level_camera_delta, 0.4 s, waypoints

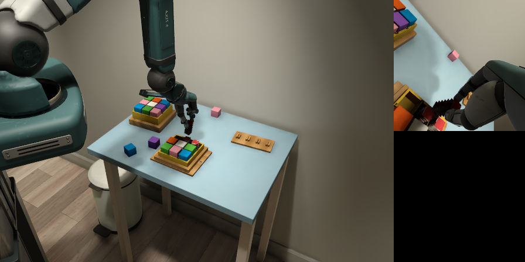R -15 618 903, 13 99 -5, 52 -3 85, 7, tips 15 32 125, 15 64 125, 7 44 68. Base. Camera 743, 1 59 81, 100 -2 0

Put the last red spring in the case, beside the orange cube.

R462512518501493502493t501505499i500496499m500500500 B500500500
